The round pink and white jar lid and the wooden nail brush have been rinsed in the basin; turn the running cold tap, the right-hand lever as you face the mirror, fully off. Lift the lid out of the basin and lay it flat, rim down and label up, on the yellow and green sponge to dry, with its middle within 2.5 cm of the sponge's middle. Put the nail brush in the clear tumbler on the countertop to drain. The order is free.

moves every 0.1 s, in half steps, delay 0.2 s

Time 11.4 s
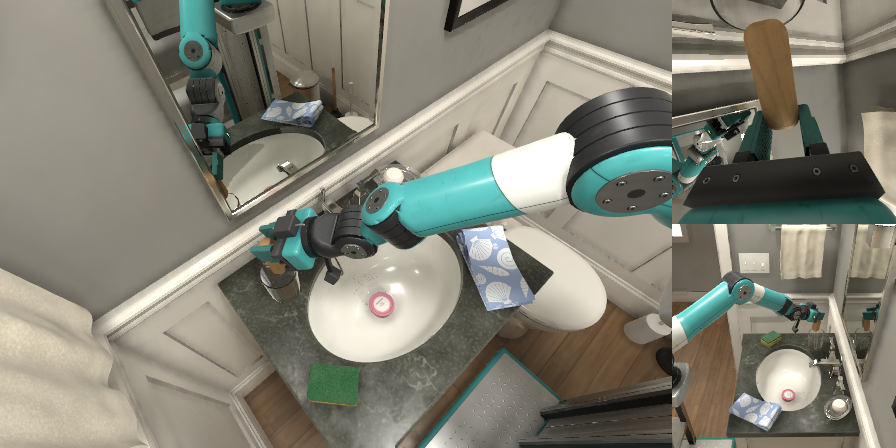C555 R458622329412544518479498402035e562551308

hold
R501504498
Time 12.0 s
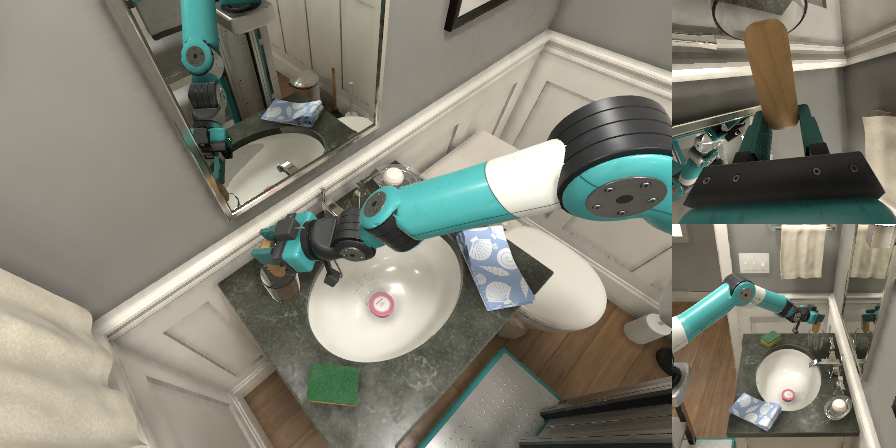C555 R458626329412544518479498402035e561553308

R504566498
R504562498
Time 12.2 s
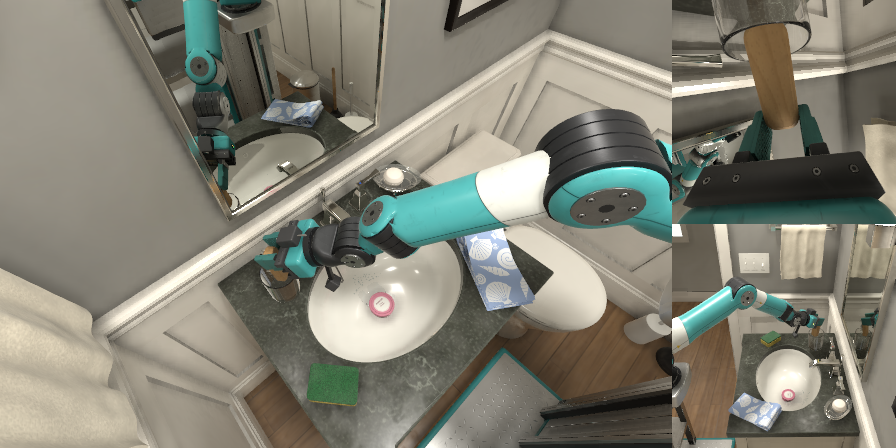C555 R458632329412544518479498402035e560557308

R506550499
R503538500
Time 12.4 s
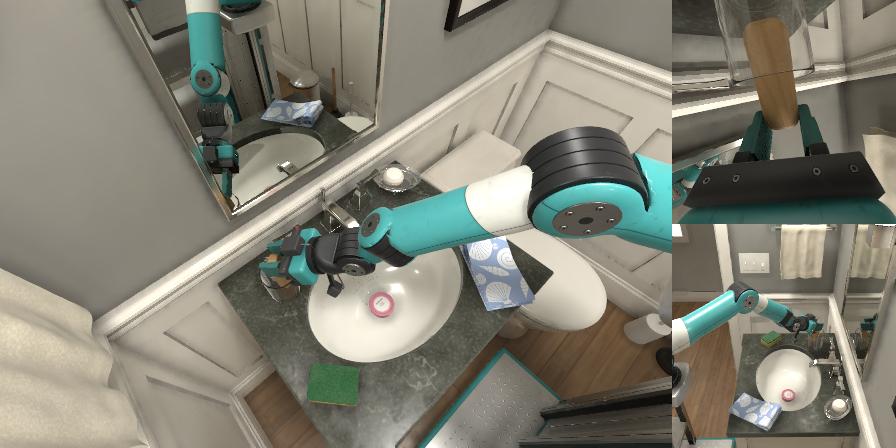C555 R458639329412544518479498402035e558562308

R502520501
hold
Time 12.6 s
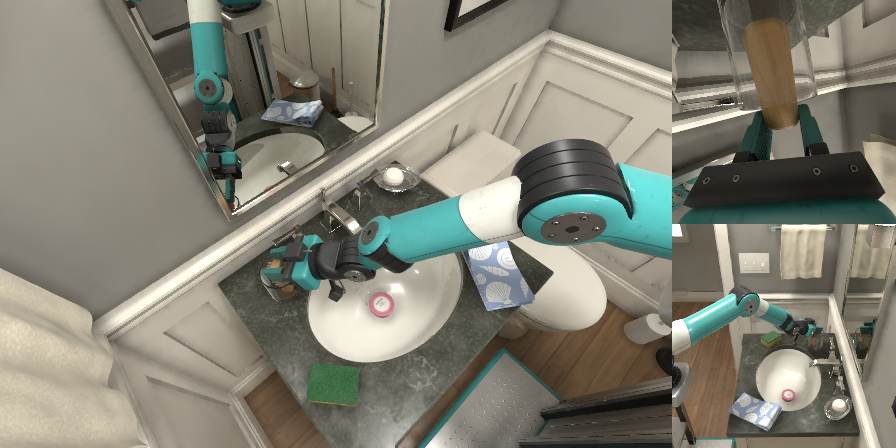C555 R459644329412544518479498402035e557566309

hold
hold
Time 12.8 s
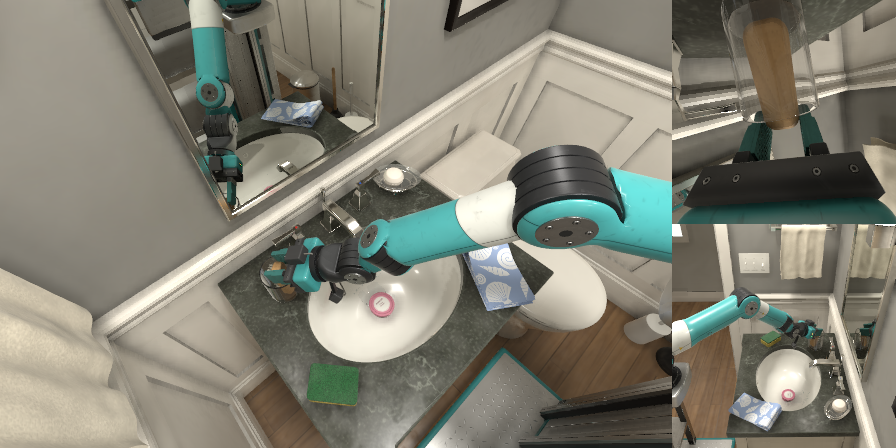C555 R459646329412544518479498402035e557568309

R500500500500500500514
R500500500500500500511
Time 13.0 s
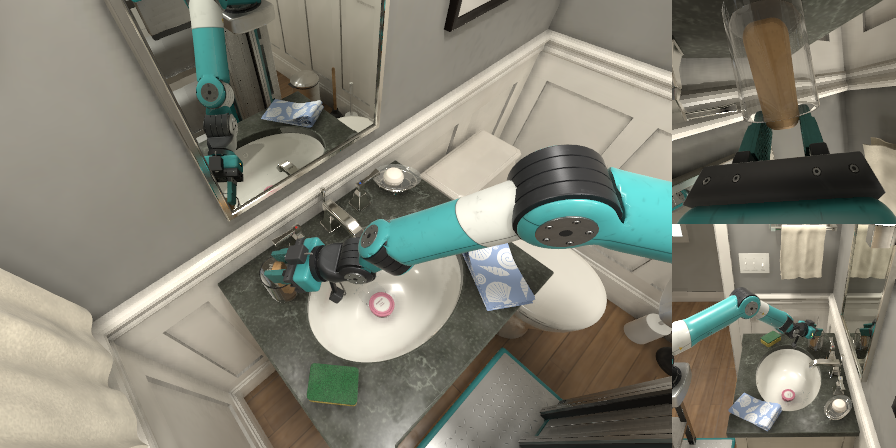C555 R459646329412544518479498402035e557568309

hold
hold
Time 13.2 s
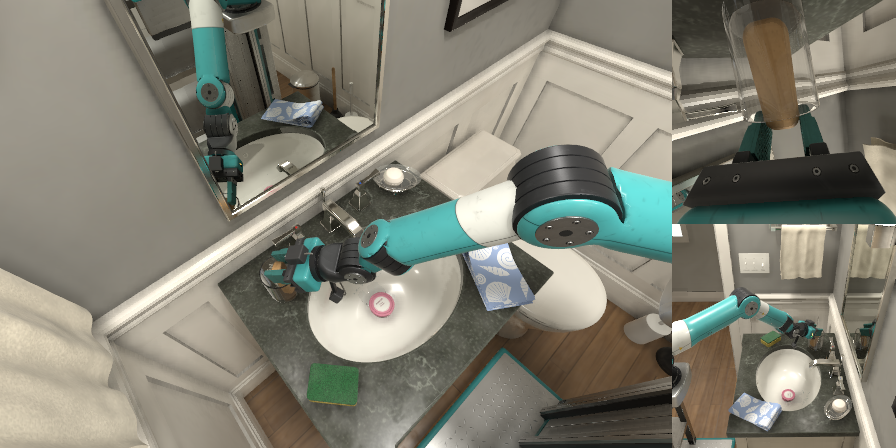C555 R459646329412544518479498402046e557568309

hold
hold
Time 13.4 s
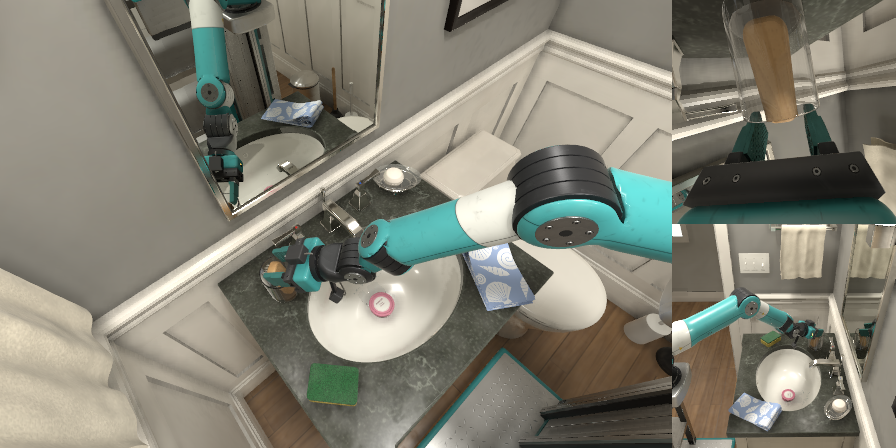C555 R459646329412544518479498402046e557568309

R514484496494502501500
R531468494486506501500
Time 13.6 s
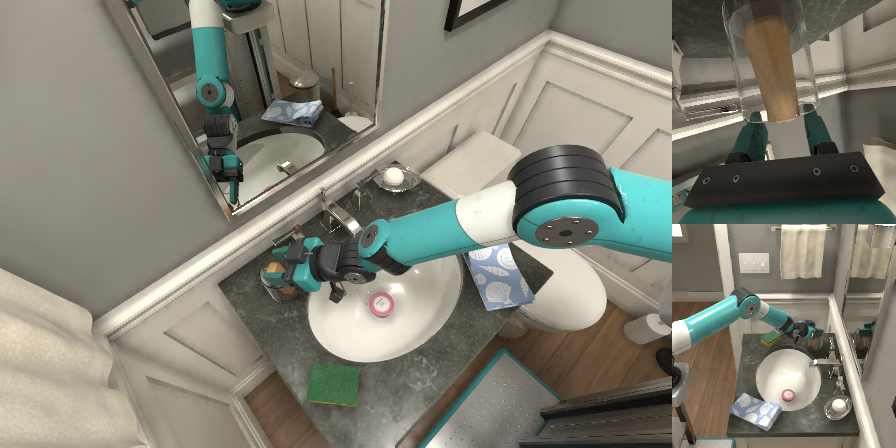C555 R459646329412544518479498402046e557568309

R551464495461518504500
R563478495432528503500
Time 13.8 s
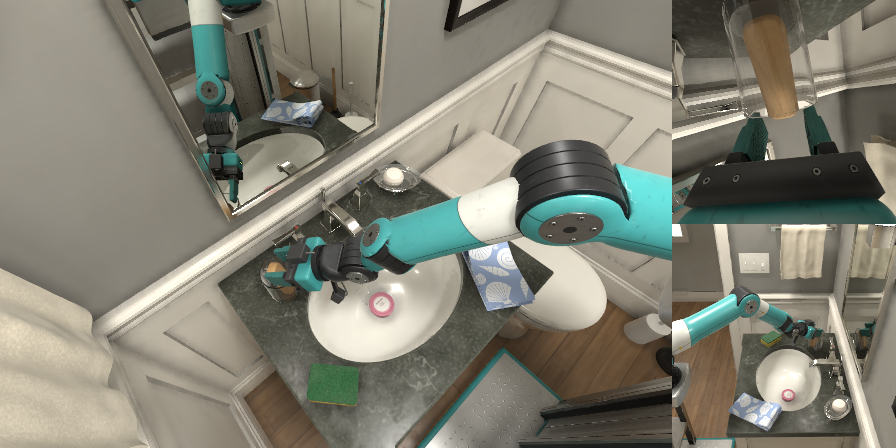C555 R461644329412545518478496403046e557567309

R572494498413536501500
R577510501406540497500
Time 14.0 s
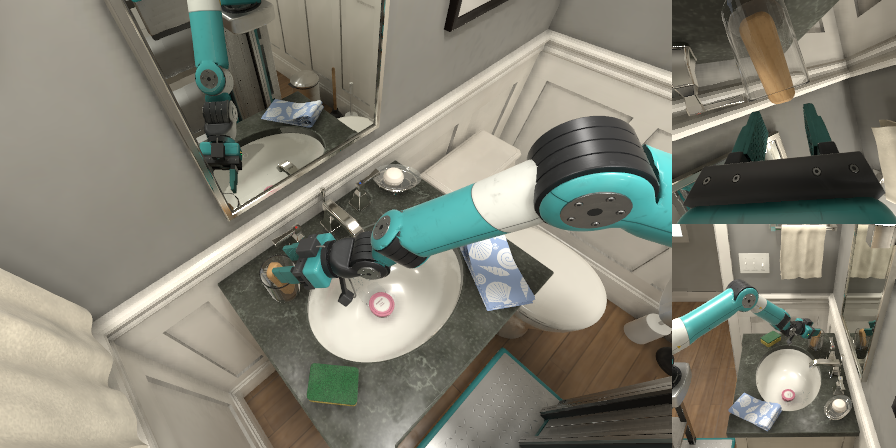C555 R466640328413546517471479407046e559559309

R580528504406544495500
R585540508405548492500
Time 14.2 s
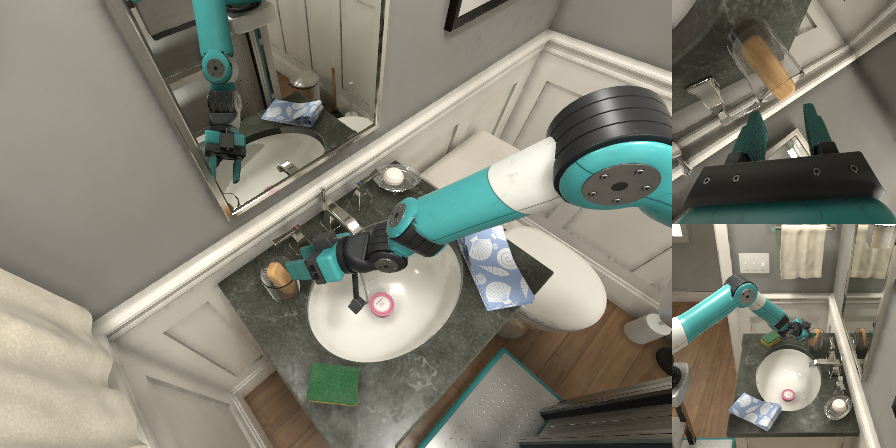C555 R474640328415551513459451423046e562553311

R588552510405550489500
R589560512408552486500
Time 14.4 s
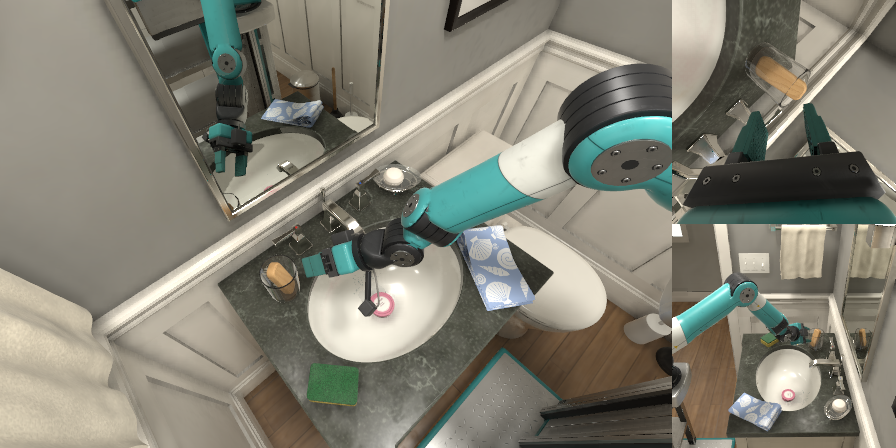C555 R483643328418556508448430451046e564550314

R589570512410556483500
R586576512414558478500
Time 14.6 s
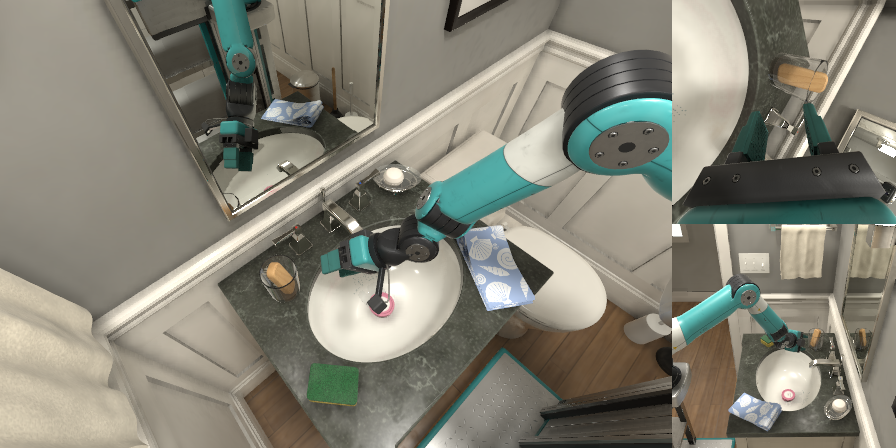C555 R492648330421561503439422486046e566549319

R579580511420560478500
R579586511421564476500
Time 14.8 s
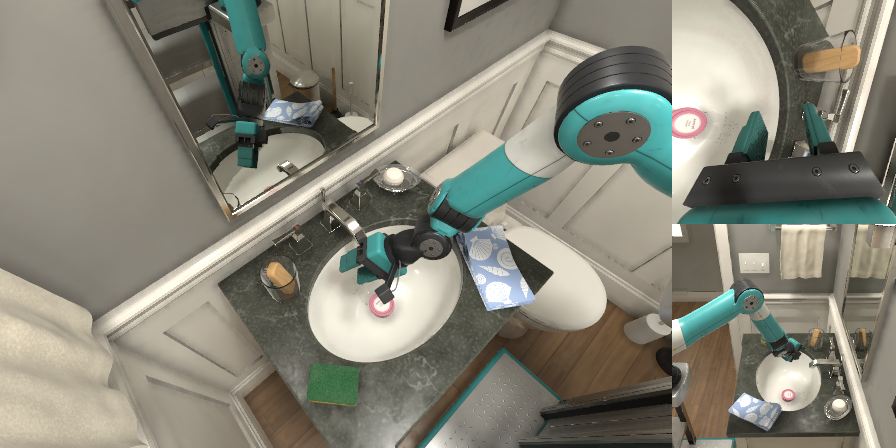C555 R501656331425567499435428523046e567551324

R566584508427566476500
R559584507428568474500
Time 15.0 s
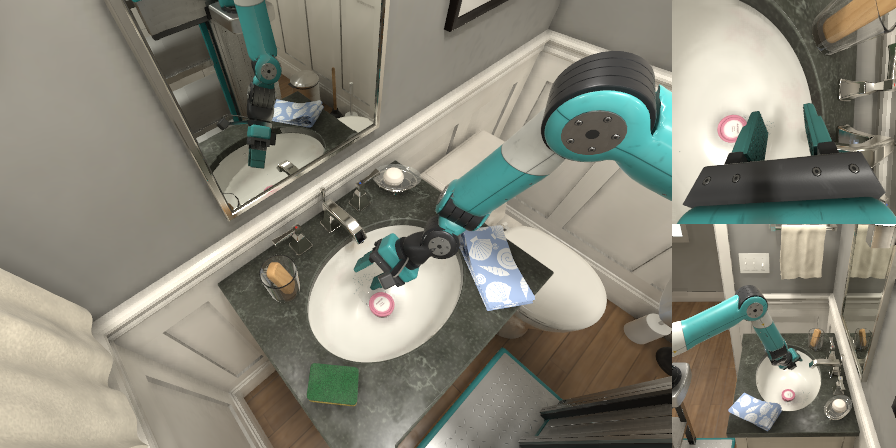C555 R509665332431572494439445557046e568555330

R546580501437566476500
R533574501448558481500
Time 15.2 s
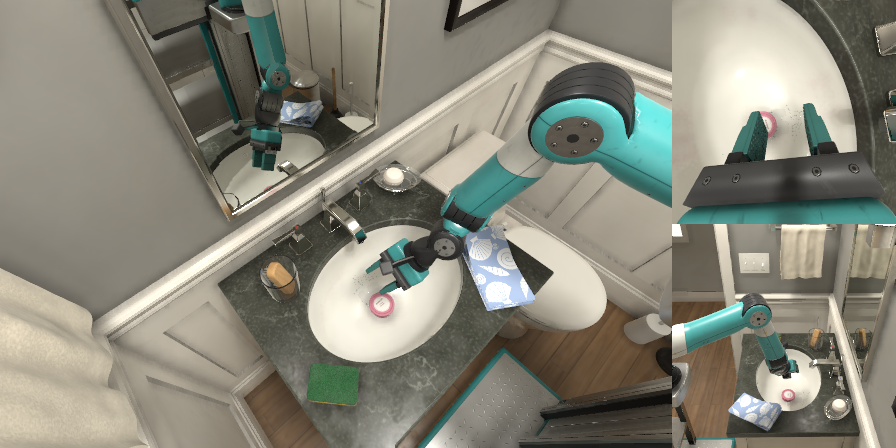C555 R516673333435576491452469582046e569560334

R517562498469540487500
R507546501485520493500
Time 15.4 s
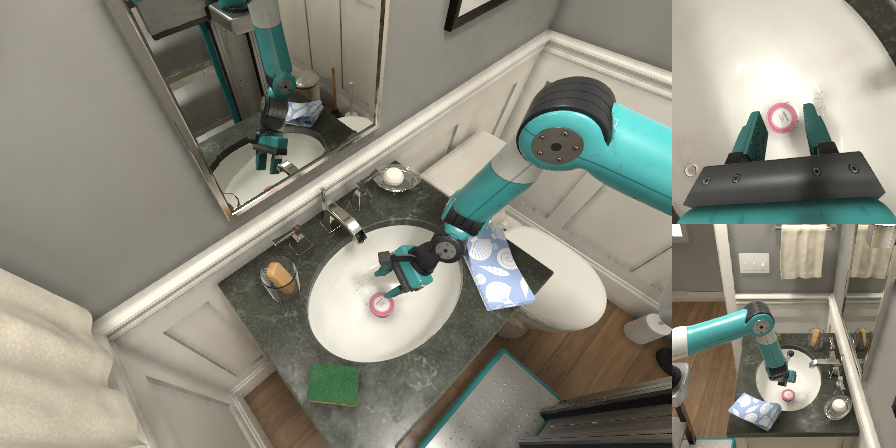C555 R521682333439579488471492595046e569566337

R500524497
R500508500498502499500
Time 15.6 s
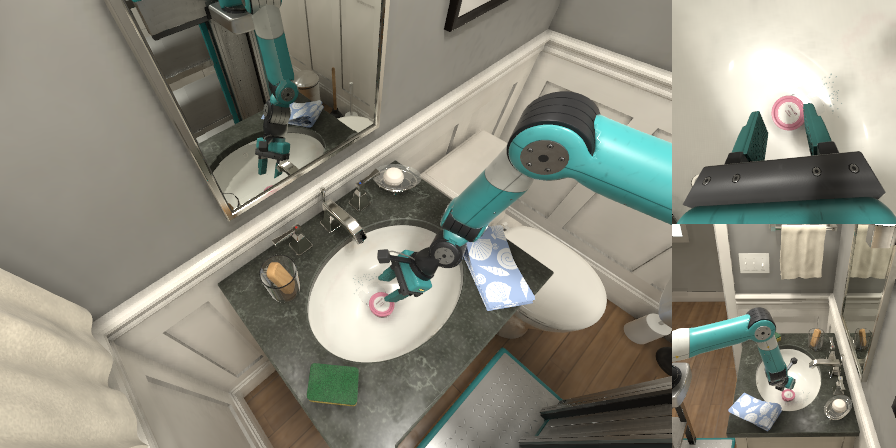C555 R522688333441580488483502598046e568572338

hold
hold
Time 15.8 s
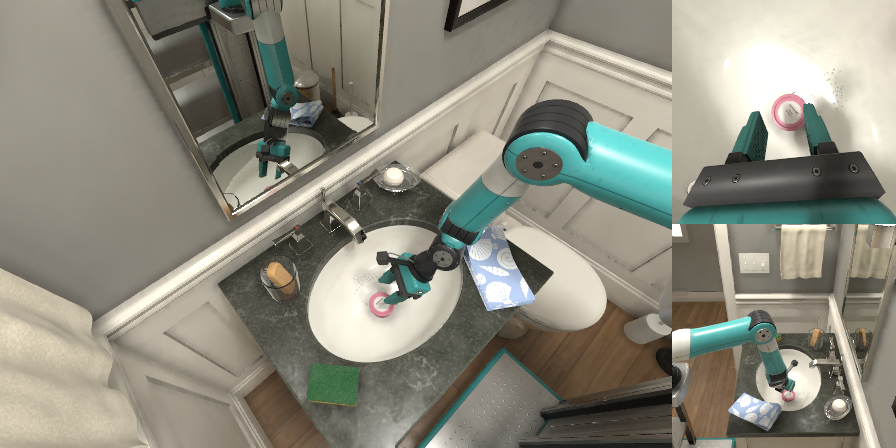C555 R522690333441580488484503599046e568575338

R496514499502500501540
R490530500502500501540
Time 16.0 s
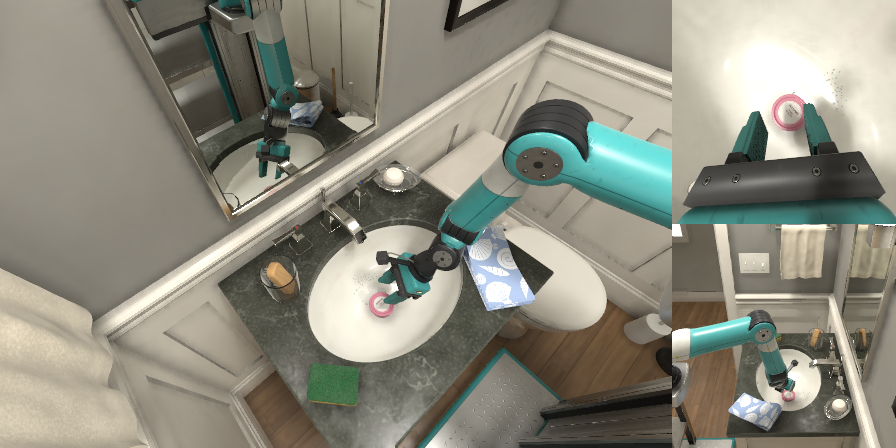C555 R522690333441580488485504599046e568575338

R488540498500500500540
R487538500500500500521
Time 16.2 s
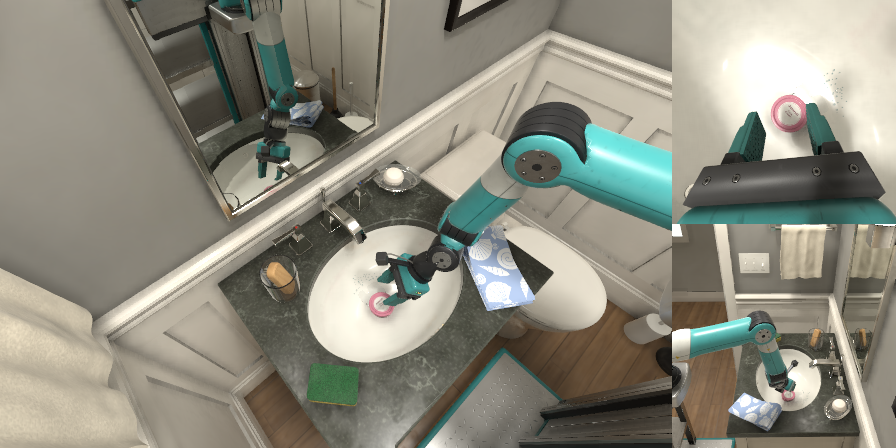C555 R521692333441580488485503599063e568576338

R488536498
R490538497
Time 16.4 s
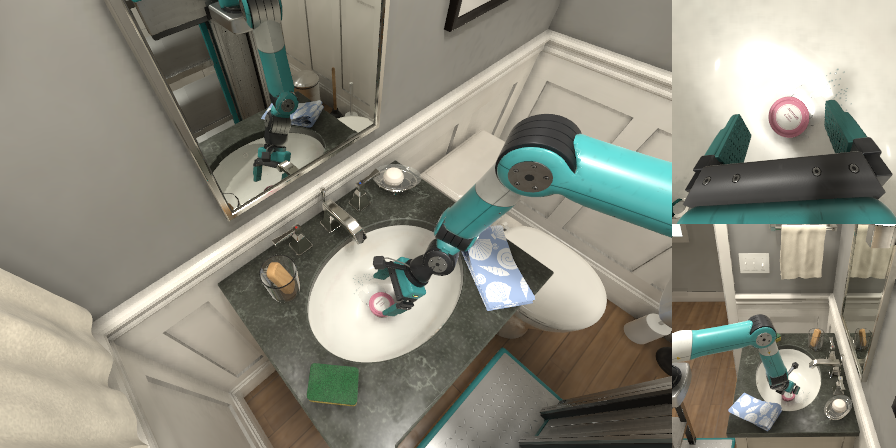C555 R520696333441580488485503599094e567580338

R491540498497500500500
R496540499
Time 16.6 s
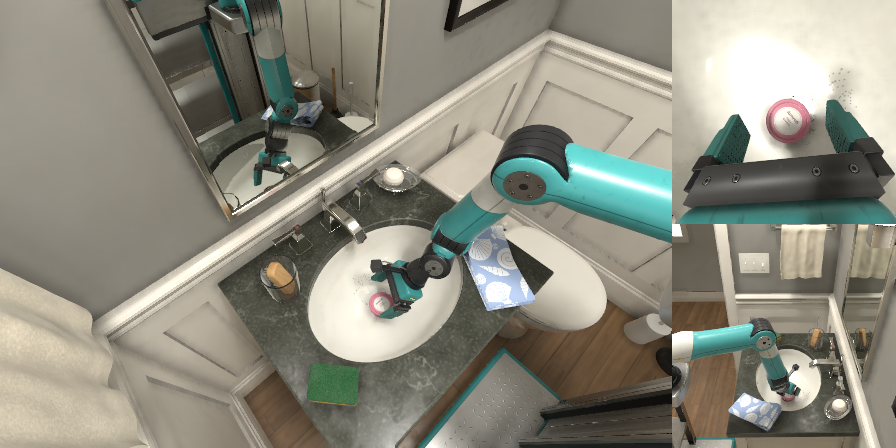C555 R519700333441580488485503599094e567584337

R497536500
R498530499
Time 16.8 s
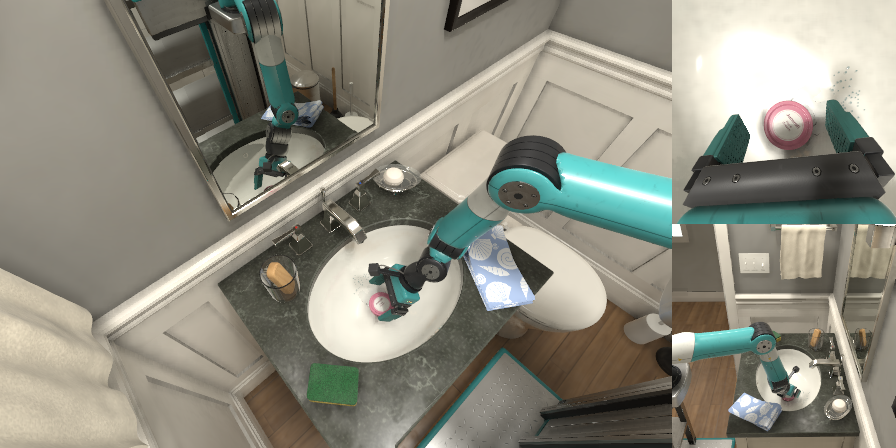C555 R518704332441580487485504599094e566589337

R500518500
hold
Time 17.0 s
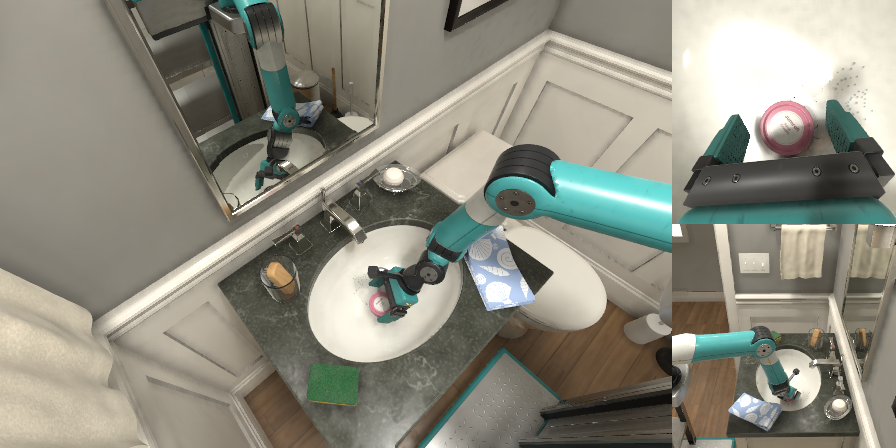C555 R518708332441580487485504599094e567593336

R500500500
hold
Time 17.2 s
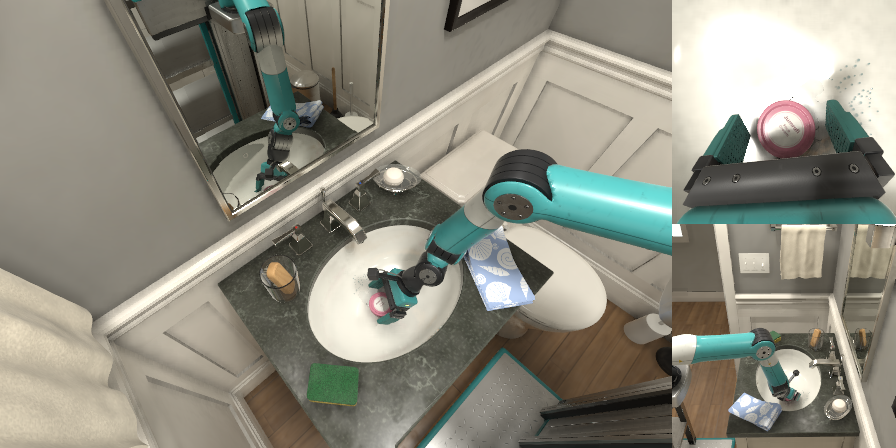C555 R518709332441580487485504599094e567595336

R500500500500500500470
hold
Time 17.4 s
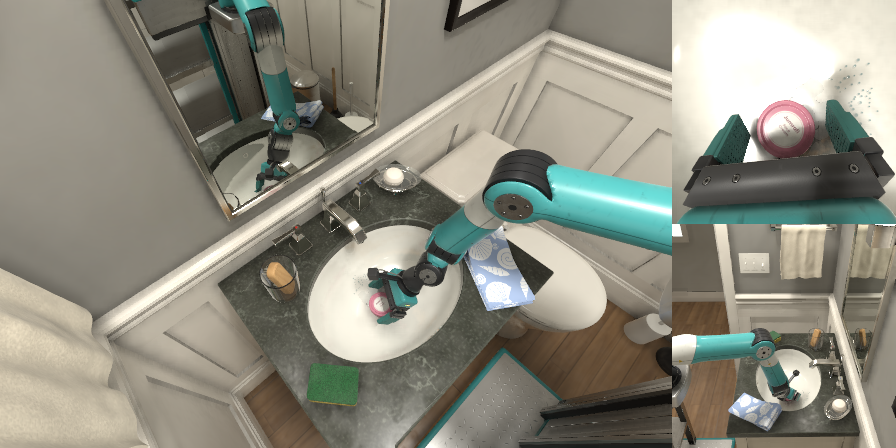C555 R518709332441580487485504599094e567595336

hold
hold
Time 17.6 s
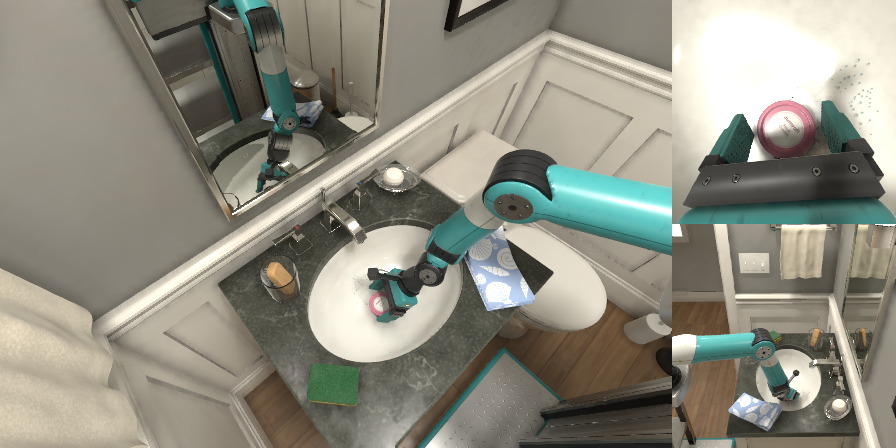C555 R518709332441580487485504599070e567595336

hold
hold
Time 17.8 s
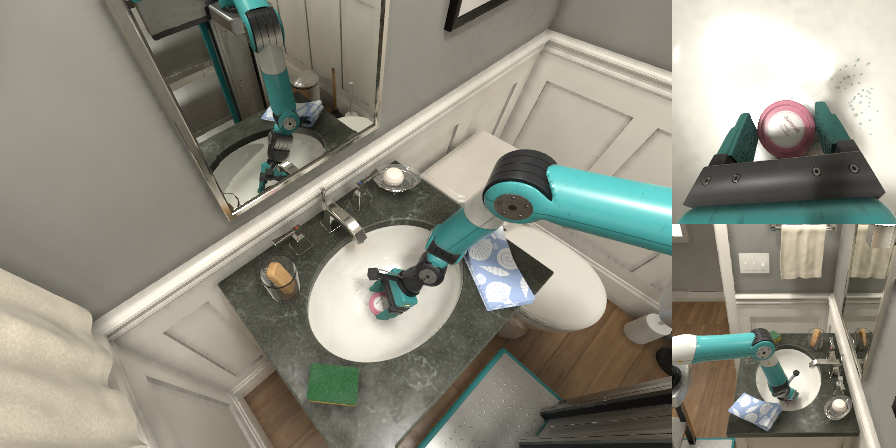C555 R518709332441580487485504599070e567595336

R495474493500500500490
R490446484500498500500
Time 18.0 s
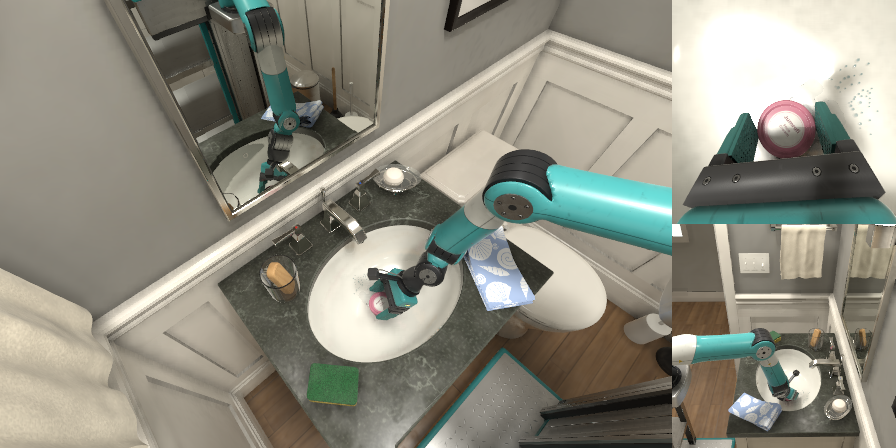C555 R518709332441580487485504599070e567595336

R478420464502496501500
R469404446502494501500
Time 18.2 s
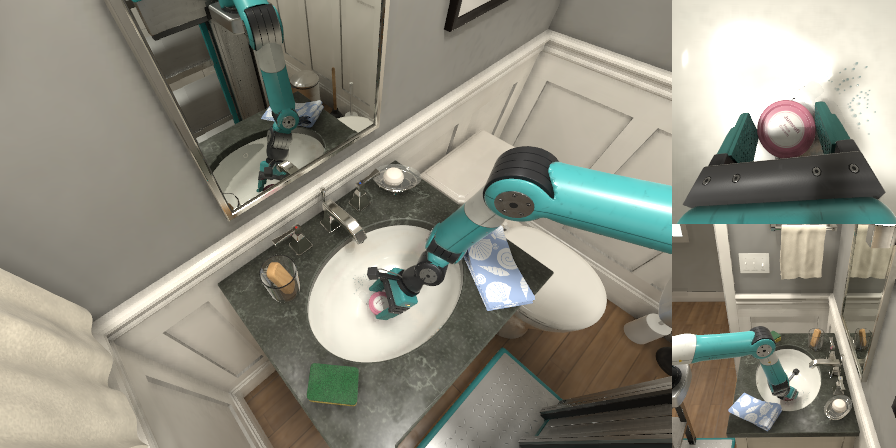C555 R517706331441580487485504599070e567593336

R462394432502492501500
R459394430502492501500
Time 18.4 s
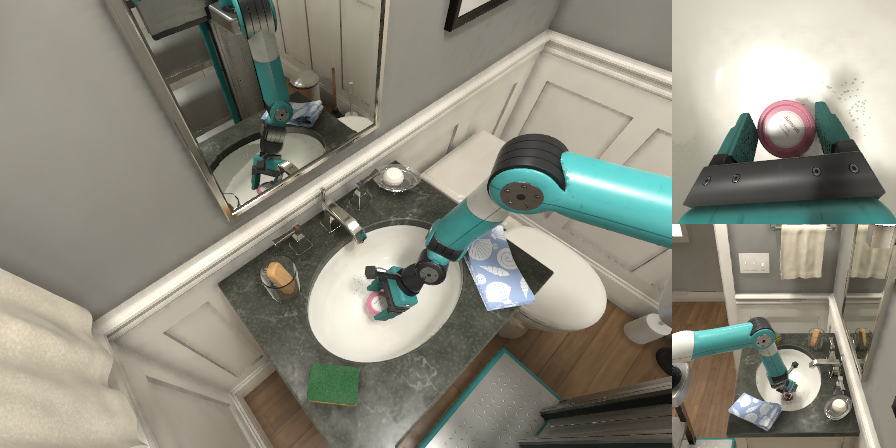C555 R514694325441579487482503598070e563580331

R459396427500492503500
R459398427500494503500
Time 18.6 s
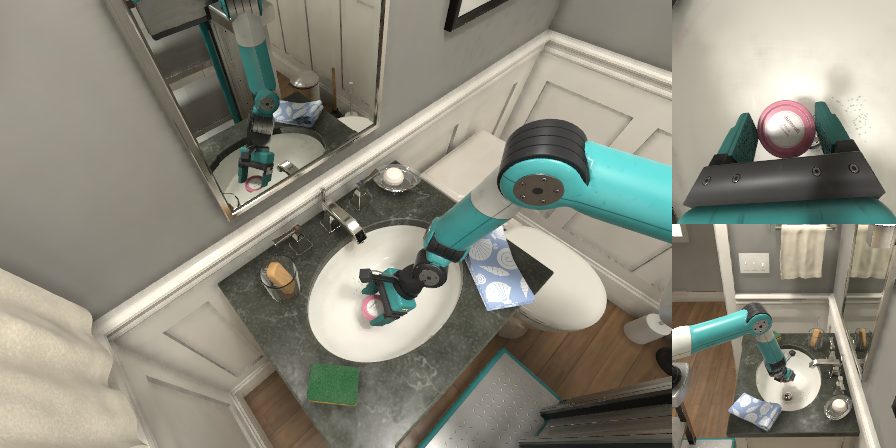C555 R511685320441579486480503598070e562575328

R457398423500492503500
R456404419500492503500
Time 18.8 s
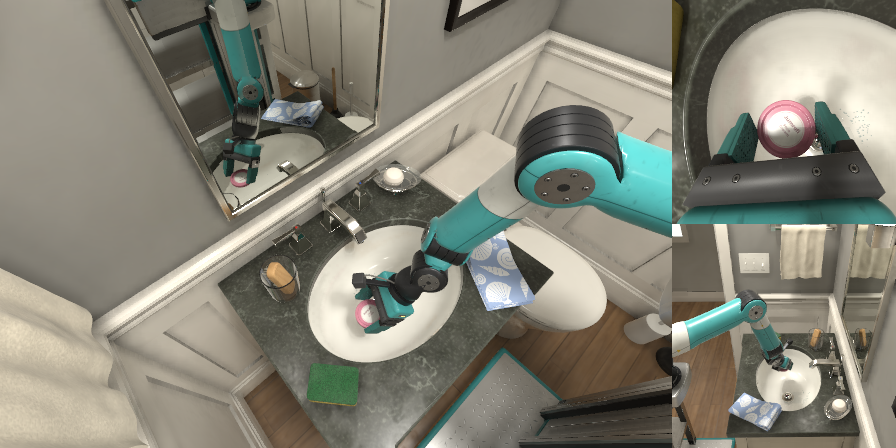C555 R505672310440578484477502597070e561560317

R452412411499492504500
R450428404500492503500
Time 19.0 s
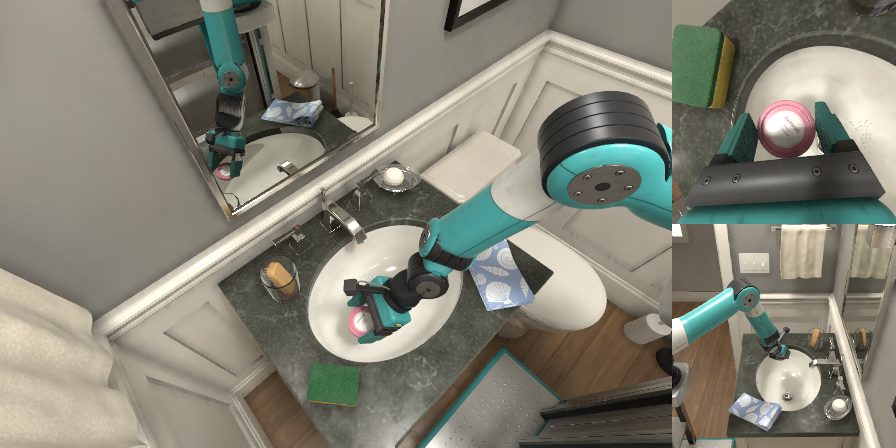C555 R502664304440578483475502597070e561556314

R447454401502492504500
R445478400502492504500
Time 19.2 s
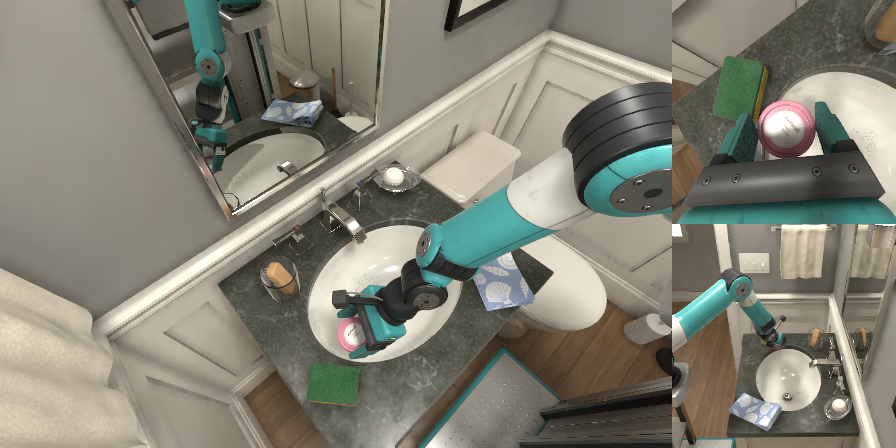C555 R496654292440577481471502596070e563547302

R462508424502494501500
R480524458502496501500
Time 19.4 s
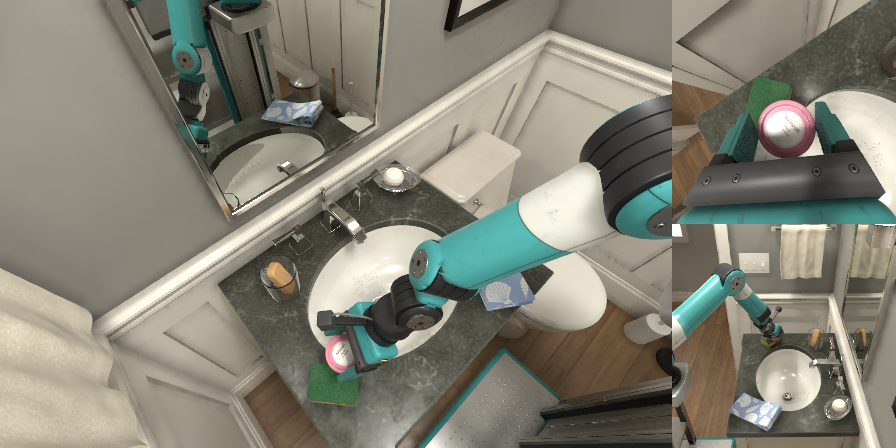C555 R490651281439577479469501595070e562547294

R493522484
hold
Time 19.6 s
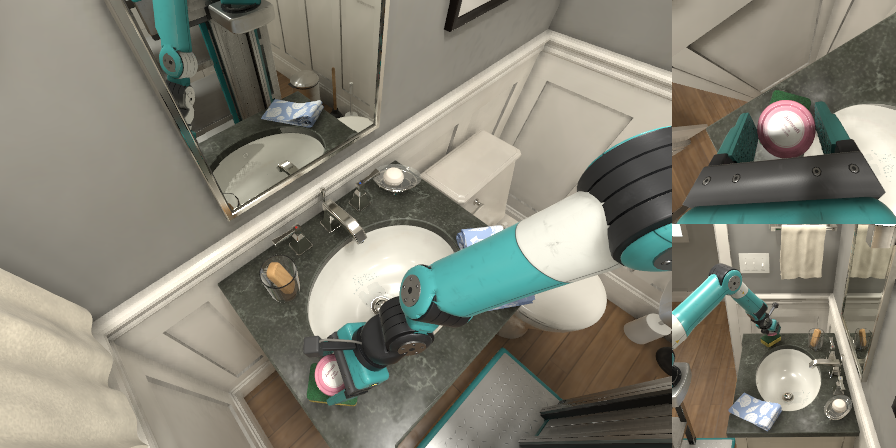C555 R487652277439577479467500595070e561549292

hold
hold
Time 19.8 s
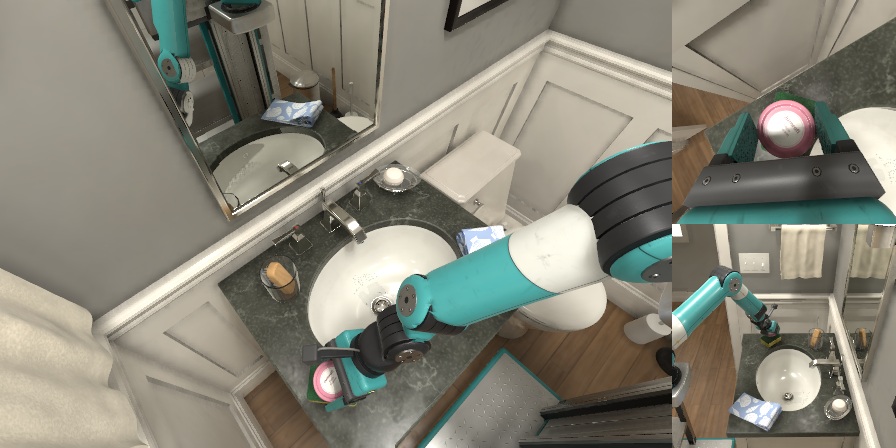C555 R487655276439576479467500594070e560551291

R499514502
R499528502
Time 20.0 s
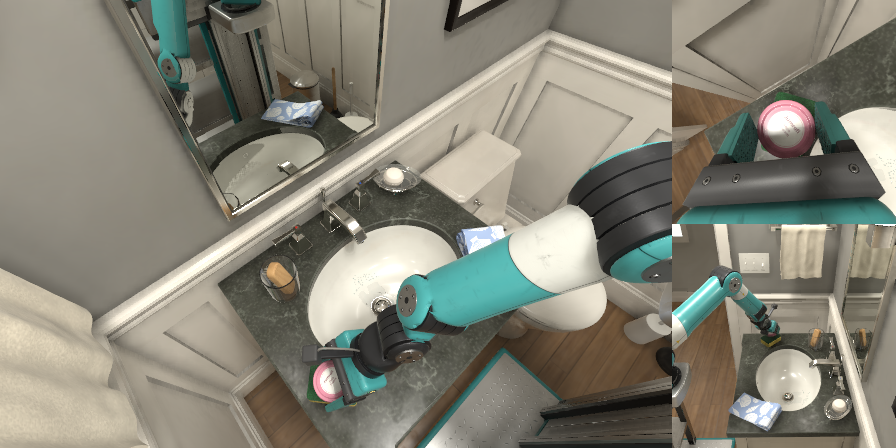C555 R487655276439576479467500594070e560551291

R500532500
R500524500
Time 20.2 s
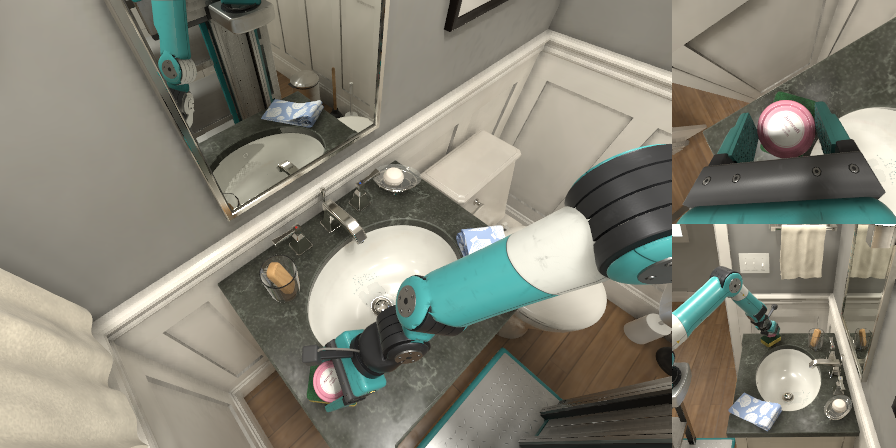C555 R487657276439577479467500594070e560552291

R502514501
hold
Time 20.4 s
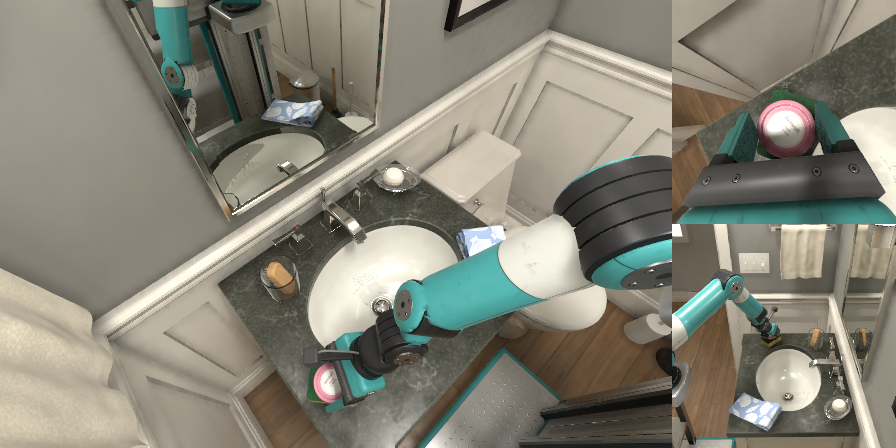C555 R487660276439576479467500594070e558555291

hold
hold
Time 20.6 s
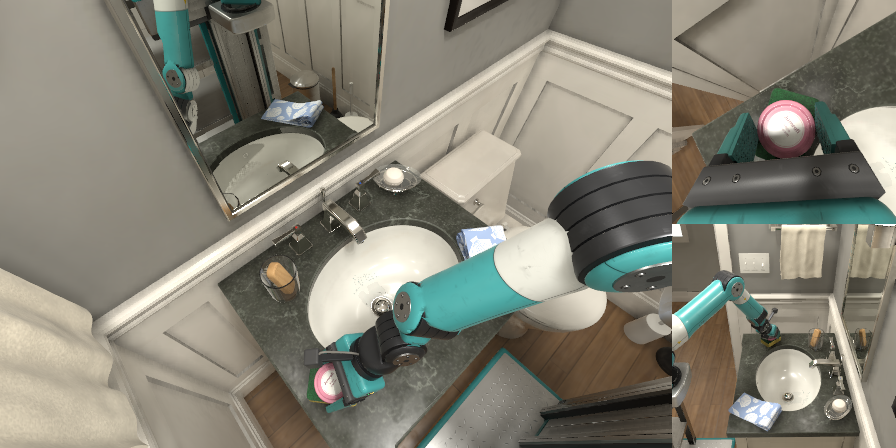C555 R487661276439576479467500594070e558556291

R500500500500500500516
hold
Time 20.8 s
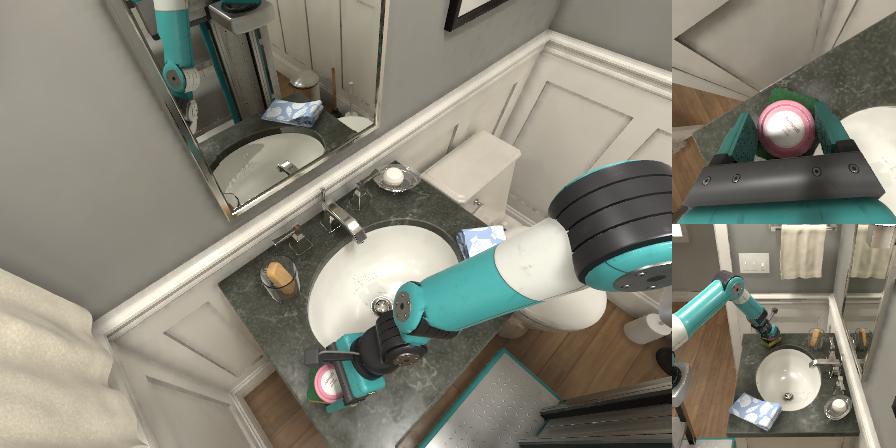C555 R487661276439576479467500594070e558556291

hold
hold
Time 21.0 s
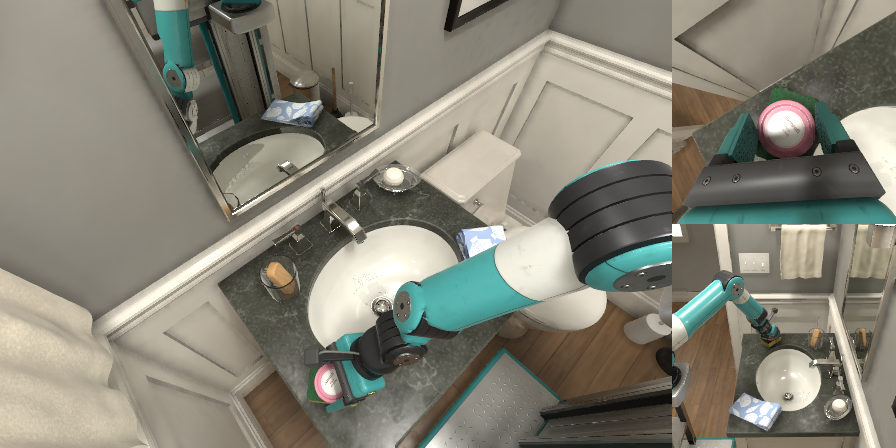C555 R487661276439576479467500594080e558556291

hold
hold
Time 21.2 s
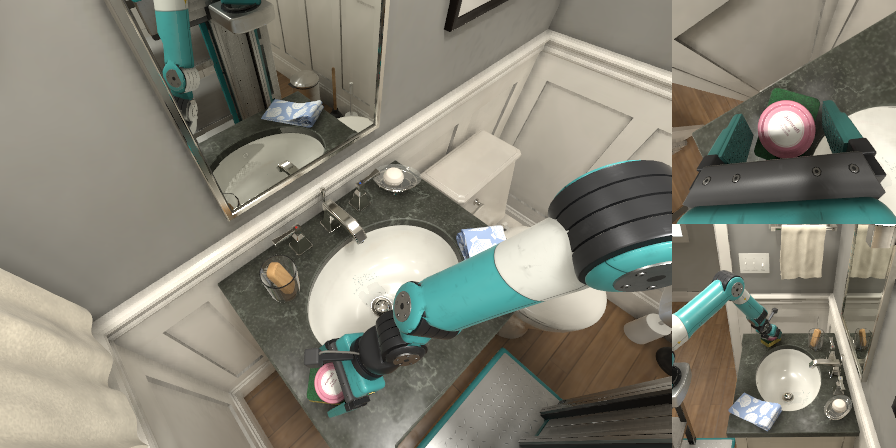C555 R487661276439576479467500594086e558556291

R509480502
R521454507499500502500
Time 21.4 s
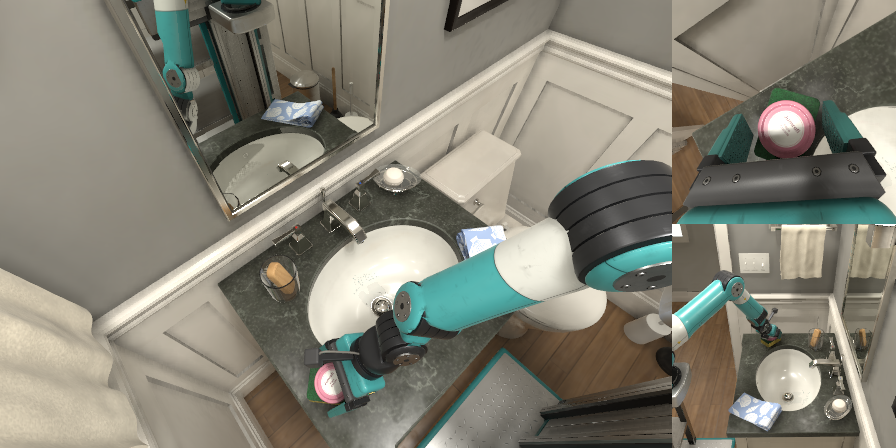C555 R487661276439576479467500594086e558556291

R537426512498500506500
R548412517497500510500
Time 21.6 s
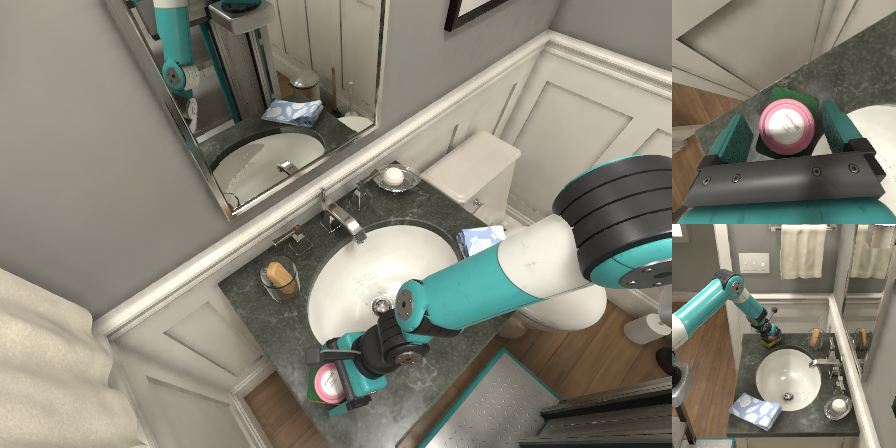C555 R489656276439576479467500594086e560552291

R556408518497500510500
R553414518496500507500
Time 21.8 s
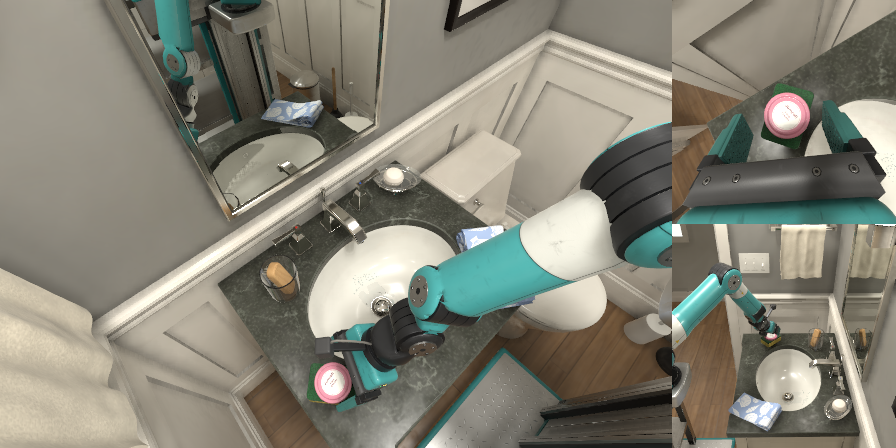C555 R494647278436573478467500594086e564543293

R543432514498500506500
R528454510
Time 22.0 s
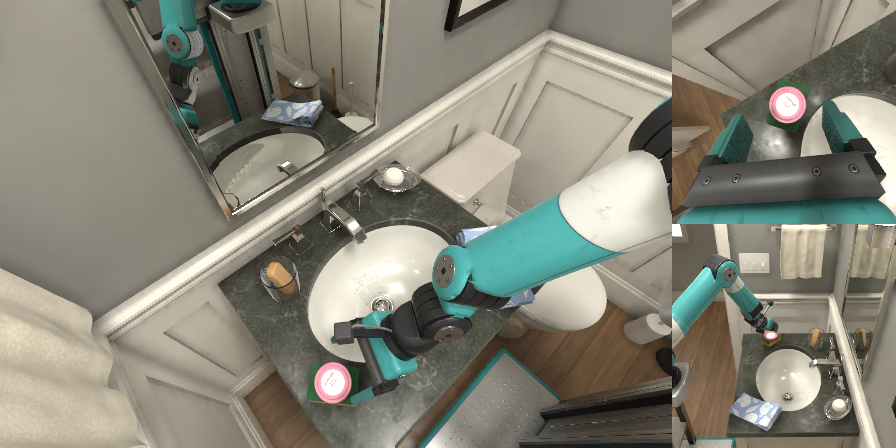C555 R498640280434572477467500594086e567538294

R512478505
R504492501
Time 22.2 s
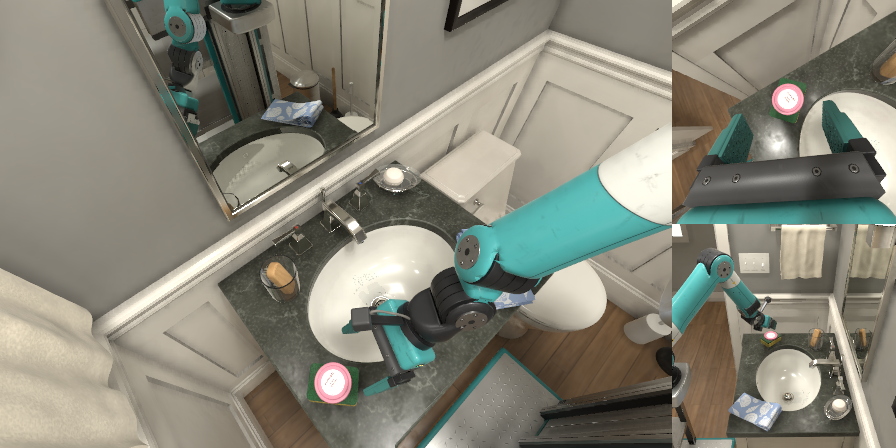C555 R502634281433570477467500594086e572531296

hold
hold
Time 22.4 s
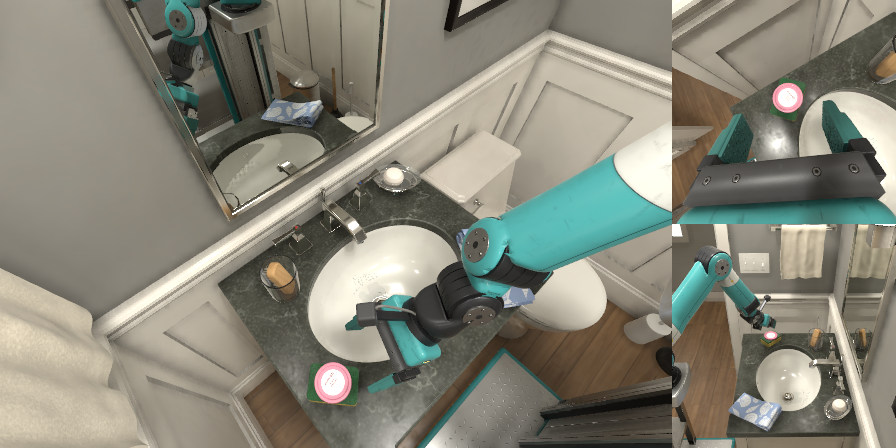C555 R503632282433570477467500594086e573529296

hold
hold
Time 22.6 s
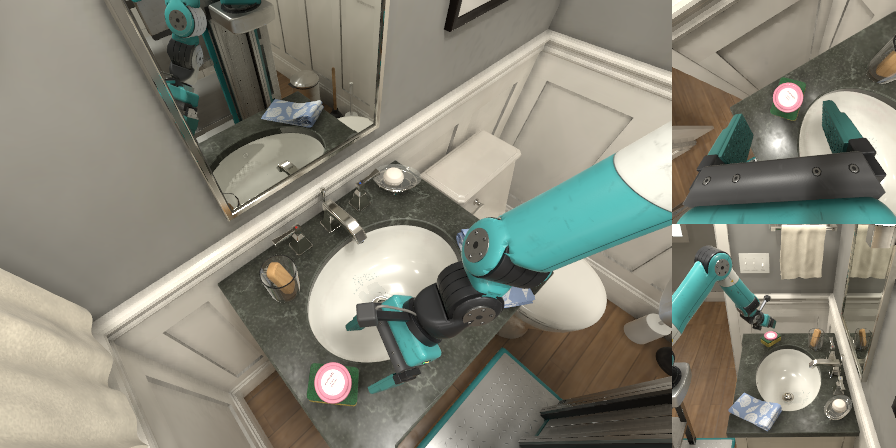C555 R503632282433570477467500594086e574529296

hold
hold
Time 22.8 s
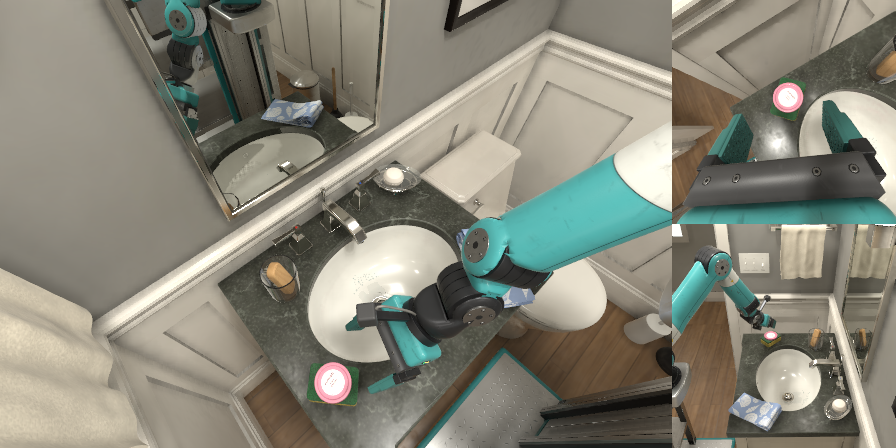C555 R503632281433570477467500594086e574529296

hold
hold
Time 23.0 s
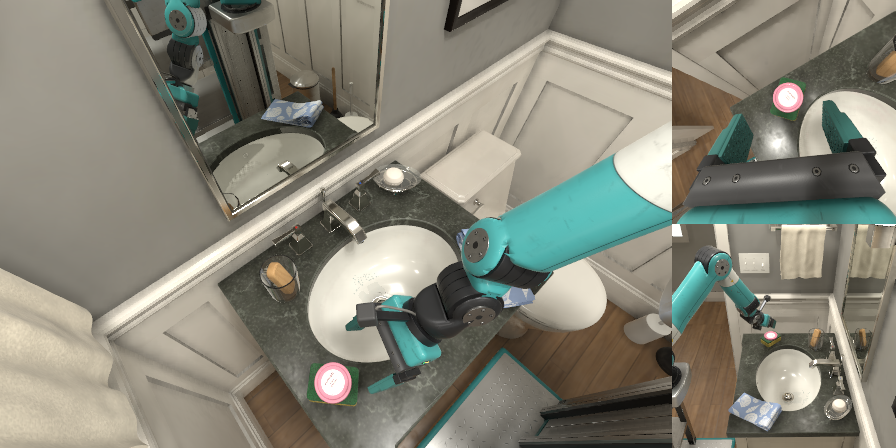C555 R503632281433570477467500594086e574529296

hold
hold
